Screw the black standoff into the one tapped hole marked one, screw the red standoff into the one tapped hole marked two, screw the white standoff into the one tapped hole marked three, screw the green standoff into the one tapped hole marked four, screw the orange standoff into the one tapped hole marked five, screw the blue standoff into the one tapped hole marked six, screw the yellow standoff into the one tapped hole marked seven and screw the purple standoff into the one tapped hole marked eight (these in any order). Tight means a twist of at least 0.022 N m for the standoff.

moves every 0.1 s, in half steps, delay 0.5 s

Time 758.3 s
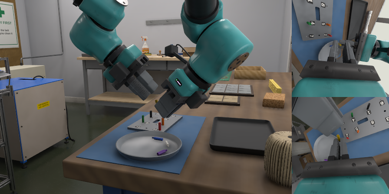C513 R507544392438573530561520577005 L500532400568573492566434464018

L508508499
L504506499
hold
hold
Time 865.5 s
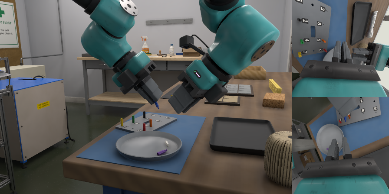C513 R516538382439573530561519577014 L504537406564577495565443450004

R500500500 L500528522
L500522504503502501500
L500512500
hold
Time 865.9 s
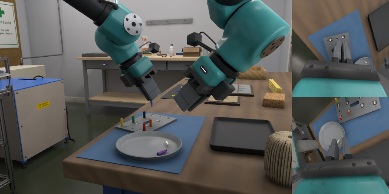C513 R517537381439573530564524573014 L503541428550585514549485414004

L500502500
hold
hold
hold
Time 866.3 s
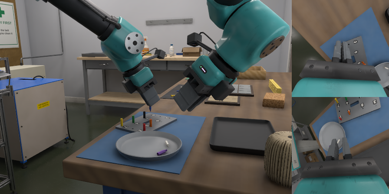C513 R517537381439573530565524572014 L502547434546586520541500409004

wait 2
L497502497
L494504496
L494504496
L497504497
L500504500
L503504503
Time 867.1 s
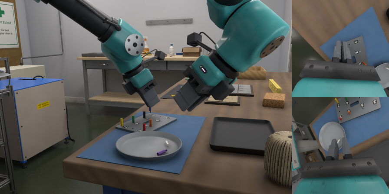C513 R517537381439573530565524572014 L502547434546586520541499409004

L503502503
L503502503
L505502502
L505504502
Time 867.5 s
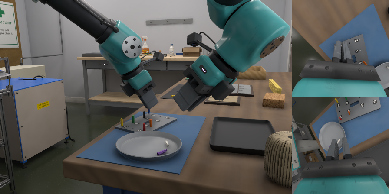C513 R517537381439573530565524572014 L501548434546586520541499409004

L503504501
hold
L500500500
hold
